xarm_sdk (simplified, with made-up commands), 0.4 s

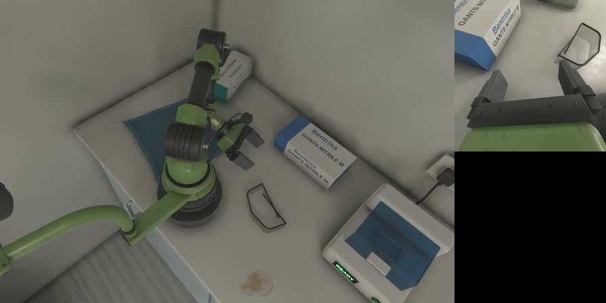R -34 -213 59, -85 -28 -45, -39 90 19, 94. Camera -308 221 809, 36 -42 -83, -69 -72 6
arm.set_servo_cartesian([-34.0, -212.6, 58.8, 156.7, -60.6, -135.7])
arm.set_gripper_position(850)

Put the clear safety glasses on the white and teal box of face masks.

arm.set_servo_cartesian([-105.5, -171.8, 55.4, 147.9, -68.2, -124.9])
